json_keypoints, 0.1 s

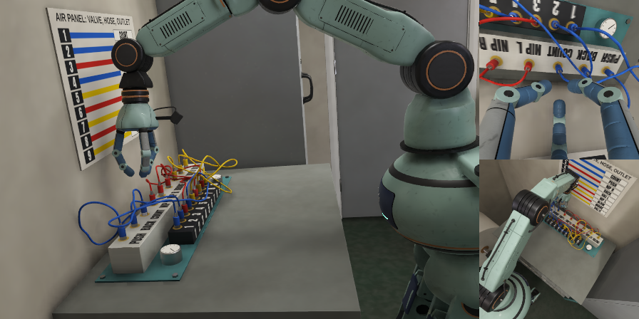R 651 115 1016, 4 17 -99, 34 92 17, 25, tips 0 -20 147, 18 11 147, -18 11 147. Base. Camera 253 1000 1271, 18 -95 -26, -98 -16 -11
{"arm": {"points": [645.6, 95.0, 1134.3, 642.8, 94.1, 1012.2, 658.3, 136.0, 1019.9], "thumb": [0.0, -20.0, 147.0], "index": [18.4, 10.9, 147.2], "middle": [-17.7, 10.6, 146.8]}, "base": [0.0, 0.0, 0.000]}

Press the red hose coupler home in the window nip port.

{"arm": {"points": [645.6, 63.1, 1159.8, 640.9, 59.2, 1037.8, 660.0, 99.6, 1044.2], "index": [17.8, 10.2, 147.2], "middle": [-17.5, 10.6, 146.7]}}
